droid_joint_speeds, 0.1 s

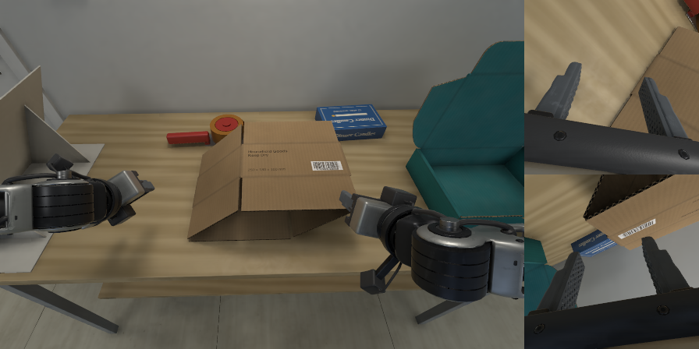R joints 62 60 -100 144 2 -83 108, 386 -184 186, 78 1 -62, 13 98 18, 60. L joints 78 66 -112 126 21 -61 -59, 439 270 130, 64 7 -77, 46 -83 31, 60. Torso joints 473. Base. Head 0 49. Camera 118 0 563, 66 0 -75, 0 -100 0

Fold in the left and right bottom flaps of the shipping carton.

[0.00, 0.00, 0.00, 0.00, 0.00, 0.00, 0.00, 0.45, 0.00, 0.00, 0.00, 0.00, 0.00, 0.00, 0.00, 0.45, 0.000, 0.000, 0.000, 0.00, 0.00, 0.00]
